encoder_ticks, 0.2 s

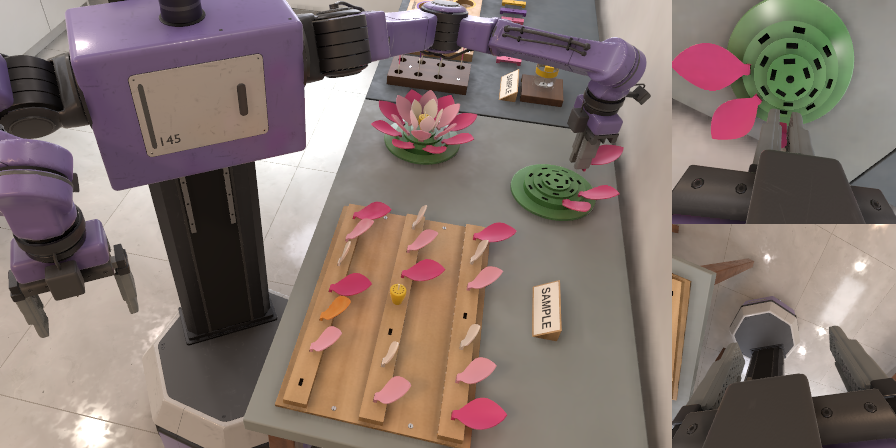R joints 152 47 40 119 -28 -91 76, 421 -211 234, 0 0 -100, 0 -100 0, 94. L joints 118 122 72 91 -64 -119 -91, 232 697 80, 0 -1 -100, -98 20 0, 11. Torso joints 700. Base. Camera 956 -93 840, -66 25 -70, 35 94 1
3779,2587,2505,3401,1727,1011,2918,94,3387,3440,2871,3081,1323,693,1007,11,700,0,0,2048

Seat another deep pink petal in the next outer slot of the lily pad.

3779,2587,2505,3401,1727,1011,2918,94,3414,3453,2824,3073,1279,740,977,7,700,0,0,2048
